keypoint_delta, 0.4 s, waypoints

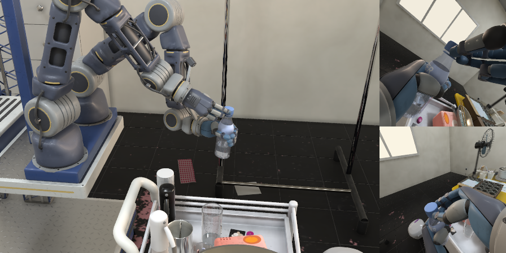R 96 550 1102, 75 58 32, 40 0 -92, 8, tips 11 24 105, 21 51 107, 5 37 101, -8 35 53. L 117 619 1075, 27 -1 -96, -96 0 -27, 0, tips 14 -34 99, 16 -43 100, 4 -34 102, -9 -39 100. Camera 913, 0 48 88, 100 0 0

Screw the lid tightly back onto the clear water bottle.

R504500503497500508503499492t500495500i499505500m500506501r500500500 L495499496503502500502501501t500463475i501516492m501509494r500503499
